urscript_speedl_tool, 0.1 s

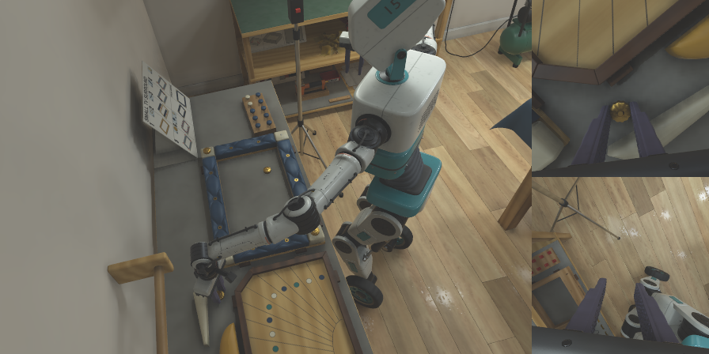R 274 1065 1460, -1 100 0, 92 1 -39, 44. L -278 1227 541, 0 100 0, -31 0 -95, 31. Base. Camera 1242, -8 76 64, 99 10 0

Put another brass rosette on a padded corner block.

speedl(in_tool([0.000, 0.000, 0.000, 0.00, 0.00, 0.00]), a=5) # right
rq_move(167) # right
speedl(in_tool([0.000, 0.000, -0.140, 0.00, 0.00, 0.00]), a=5) # left
rq_move(213) # left
set_base([0.000, 0.000, 0.00])
